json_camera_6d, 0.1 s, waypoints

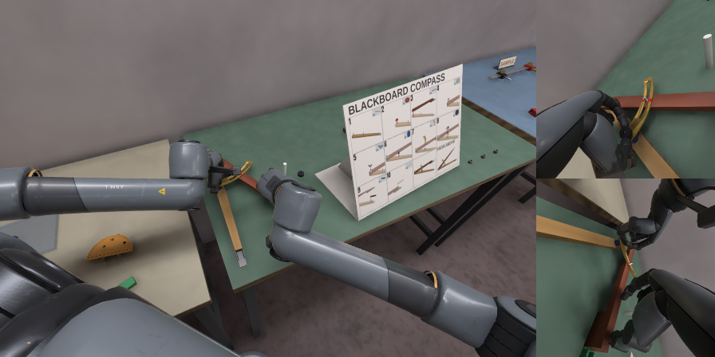R 33 44 655, 34 24 91, -70 -59 41, 35, tips 17 11 124, 27 81 126, 6 44 75, -13 40 67. L -144 13 704, 0 66 75, 6 75 -66, 6, tips 18 -29 107, 25 -59 108, 6 -44 69, -13 -40 61. Base. Head 25 49. Camera 569, 0 -66 -75
{"right": {"position": [0.033, 0.044, 0.655], "rotation": [-0.632, 0.774, 0.034, -0.697, -0.587, 0.410], "gripper": 0.035, "thumb": [0.017, 0.011, 0.124], "index": [0.027, 0.081, 0.126], "middle": [0.006, 0.044, 0.075], "ring": [-0.013, 0.040, 0.067]}, "left": {"position": [-0.144, 0.013, 0.704], "rotation": [0.998, -0.044, 0.037, 0.057, 0.751, -0.658], "gripper": 0.006, "thumb": [0.018, -0.029, 0.107], "index": [0.025, -0.059, 0.108], "middle": [0.006, -0.044, 0.069], "ring": [-0.013, -0.040, 0.061]}, "base": [0.000, 0.000, 0.000], "head": [0.433, 0.850]}

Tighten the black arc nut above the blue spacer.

{"right": {"position": [0.036, 0.051, 0.664], "rotation": [-0.641, 0.767, 0.025, -0.690, -0.590, 0.418], "gripper": 0.035, "thumb": [0.025, 0.012, 0.124], "index": [0.027, 0.082, 0.125], "middle": [0.006, 0.044, 0.075], "ring": [-0.013, 0.041, 0.067]}, "left": {"position": [-0.142, 0.011, 0.707], "rotation": [0.844, 0.403, -0.353, -0.536, 0.632, -0.560], "gripper": 0.000, "thumb": [0.018, -0.033, 0.106], "index": [0.025, -0.053, 0.106], "middle": [0.006, -0.044, 0.064], "ring": [-0.013, -0.041, 0.058]}, "base": [0.000, 0.000, 0.000], "head": [0.420, 0.850]}
